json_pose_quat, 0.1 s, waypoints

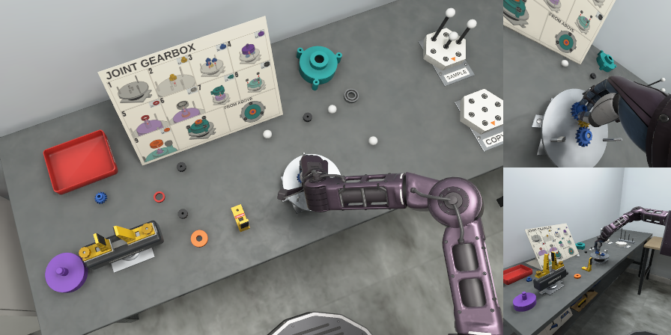R 582 -53 91, -1 3 -100, 94 -34 -2, 8, tips 11 30 104, 19 51 105, 5 49 105, -9 36 47, -18 35 42. Base. Camera 281 173 1207, 31 -9 -95, -29 -96 0
{"arm": {"position": [0.582, -0.053, 0.091], "rotation": [0.013, -0.820, -0.573, -0.005], "gripper": 0.008, "thumb": [0.011, 0.030, 0.104], "index": [0.019, 0.051, 0.105], "middle": [0.005, 0.049, 0.105], "ring": [-0.009, 0.036, 0.047], "little": [-0.018, 0.035, 0.042]}, "base": [0.000, 0.000, 0.000]}

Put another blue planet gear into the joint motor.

{"arm": {"position": [0.582, -0.054, 0.090], "rotation": [0.013, -0.821, -0.571, -0.004], "gripper": 0.000, "thumb": [0.013, 0.041, 0.101], "index": [0.019, 0.046, 0.103], "middle": [0.005, 0.044, 0.103], "ring": [-0.008, 0.034, 0.048], "little": [-0.018, 0.035, 0.043]}}
